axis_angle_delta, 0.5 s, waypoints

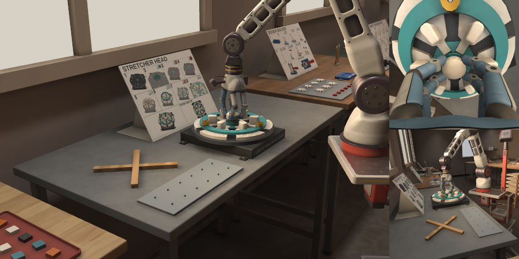R 746 -83 97, 1 0 -100, 45 -89 0, 25, tips 19 -20 146, 18 21 146, -18 21 145, -18 -22 145. Base. Camera 770 1427 584, 7 -94 -34, -100 -7 -2

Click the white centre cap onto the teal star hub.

position: -0.1 0.0 -1.0; gripper: 1.0; thumb: -0.1 2.5 -1.2; index: 0.3 -3.5 -1.8; middle: 0.3 -3.4 -1.8; ring: 0.3 3.6 -1.8
base: 0.0 0.0 0.0
